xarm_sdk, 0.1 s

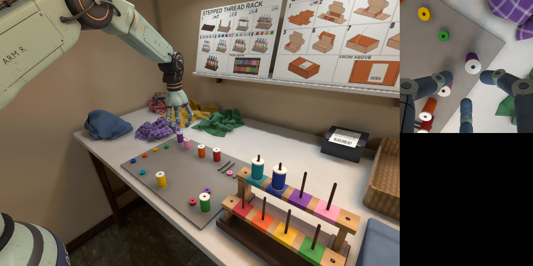R 583 177 885, 0 -1 -100, 100 0 0, 43, tips 0 -30 146, 26 15 147, -26 15 146. Base. Camera 108 -431 1228, 62 64 -46, 69 -72 -8
arm.set_servo_cartesian([582.7, 177.2, 885.1, -179.9, 0.6, 90.0])
arm.set_gripper_position(258)
arm.move_thumb(0.0, -29.6, 146.5)
arm.move_index(25.7, 14.6, 146.6)
arm.move_middle(-25.7, 14.6, 146.4)
base.move(0.0, 0.0, 0.0)

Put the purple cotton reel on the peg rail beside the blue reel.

arm.set_servo_cartesian([586.4, 192.7, 865.2, -180.2, 0.3, 90.0])
arm.set_gripper_position(259)
arm.move_thumb(0.0, -29.7, 146.4)
arm.move_index(25.7, 15.3, 146.7)
arm.move_middle(-25.9, 14.6, 146.4)
